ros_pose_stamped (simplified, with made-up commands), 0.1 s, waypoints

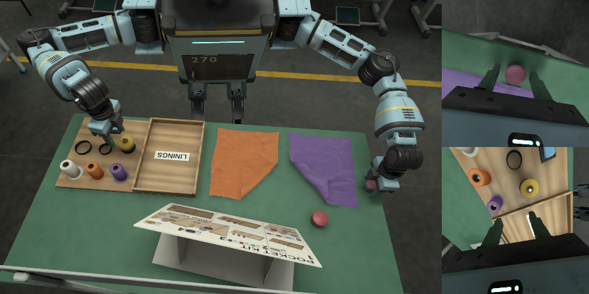R 407 -343 182, 0 1 -100, -97 26 0, 56. L 546 533 24, 0 1 -100, 100 -10 0, 63. Base. Camera 915 -21 920, -52 2 -85, 4 100 0
right_pose: {position: {x: 0.4069, y: -0.3426, z: 0.1825}, orientation: {x: -0.608, y: 0.794, z: 0.002, w: 0.003}}
right_gripper: {position: 0.0555}
left_pose: {position: {x: 0.5460, y: 0.5333, z: 0.0237}, orientation: {x: -0.741, y: -0.671, z: -0.003, w: 0.002}}
left_gripper: {position: 0.0627}
base: {forward: 0.0000, left: 0.0000, turn_left: 0.000}

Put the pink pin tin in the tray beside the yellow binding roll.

right_pose: {position: {x: 0.4070, y: -0.3426, z: 0.1821}, orientation: {x: -0.608, y: 0.794, z: 0.002, w: 0.002}}
left_pose: {position: {x: 0.5461, y: 0.5332, z: 0.0241}, orientation: {x: -0.741, y: -0.671, z: -0.003, w: 0.002}}
left_gripper: {position: 0.0327}
base: {forward: -0.0001, left: 0.0001, turn_left: 0.000}
